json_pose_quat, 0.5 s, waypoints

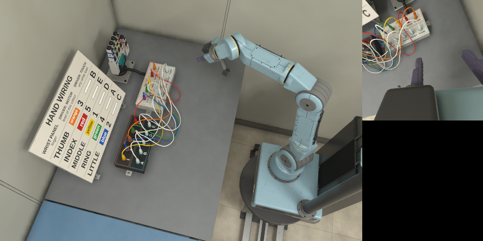R 560 -211 218, 63 -14 -76, -22 -98 0, 72. Base. Camera 468 594 1296, 9 -43 -90, -97 -23 1
{"arm": {"position": [0.560, -0.211, 0.218], "rotation": [0.037, 0.933, -0.105, 0.343], "gripper": 0.072}, "base": [0.000, 0.000, 0.000]}

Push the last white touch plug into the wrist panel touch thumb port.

{"arm": {"position": [0.555, -0.210, 0.219], "rotation": [0.036, 0.934, -0.105, 0.341]}}
